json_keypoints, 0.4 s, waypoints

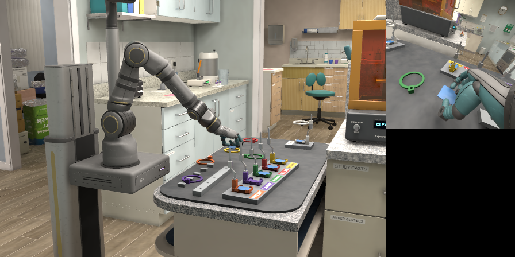R 427 256 75, 7 48 -87, 99 -12 1, 16, tips 14 18 91, 14 57 92, 5 37 61. Base. Camera 968 -1315 481, -41 89 -19, 91 41 -1
{"arm": {"points": [419.2, 198.5, 180.2, 409.4, 258.4, 75.1, 445.0, 254.0, 75.4], "thumb": [14.0, 18.2, 90.8], "index": [14.3, 56.8, 91.7], "middle": [5.1, 36.6, 61.2]}, "base": [0.0, 0.0, 0.000]}

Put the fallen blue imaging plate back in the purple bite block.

{"arm": {"points": [419.3, 196.8, 180.8, 410.1, 256.8, 75.9, 444.5, 252.5, 76.1], "thumb": [13.7, 18.6, 90.6], "index": [14.4, 55.5, 91.4], "middle": [5.1, 36.6, 60.5]}, "base": [-0.1, -52.7, 0.000]}
